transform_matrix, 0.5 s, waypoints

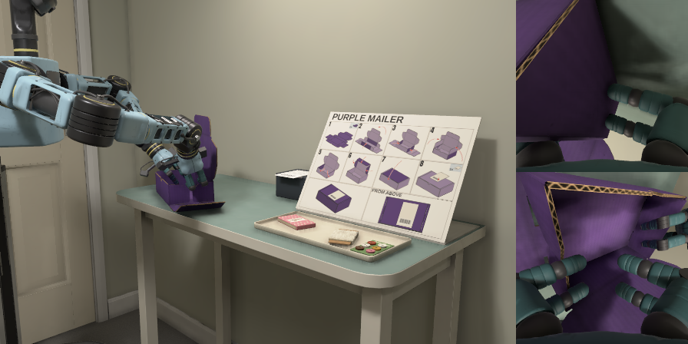R 486 -53 864, 13 68 -72, -28 72 63, 30, tips 18 -23 109, 19 23 109, -19 23 109, -19 -23 109. L 478 100 822, 59 -37 -72, 14 92 -35, 14, tips 18 13 106, 19 -17 109, -19 -13 112, -19 11 103. Base. Camera 346 -1423 1126, 24 95 -17, 97 -25 0
right matrix: -0.951 -0.282 0.127 0.486 -0.123 0.722 0.681 -0.053 -0.283 0.632 -0.721 0.864; gripper: 0.030; thumb: 0.018 -0.023 0.109; index: 0.019 0.023 0.109; middle: -0.019 0.023 0.109; ring: -0.019 -0.023 0.109
left matrix: -0.796 0.143 0.588 0.478 -0.105 0.924 -0.366 0.100 -0.596 -0.353 -0.721 0.822; gripper: 0.014; thumb: 0.018 0.013 0.106; index: 0.019 -0.017 0.109; middle: -0.019 -0.013 0.112; ring: -0.019 0.011 0.103
base: 0.000 0.000 0.000

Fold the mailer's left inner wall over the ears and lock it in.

right matrix: -0.953 -0.277 0.122 0.485 -0.119 0.713 0.691 -0.052 -0.279 0.644 -0.712 0.859; gripper: 0.032; thumb: 0.018 -0.024 0.110; ring: -0.019 -0.028 0.111
left matrix: -0.781 0.125 0.611 0.479 -0.099 0.943 -0.319 0.102 -0.616 -0.310 -0.724 0.807; gripper: 0.000; thumb: 0.018 0.010 0.106; index: 0.019 -0.015 0.107; middle: -0.019 -0.012 0.111; ring: -0.019 0.010 0.103
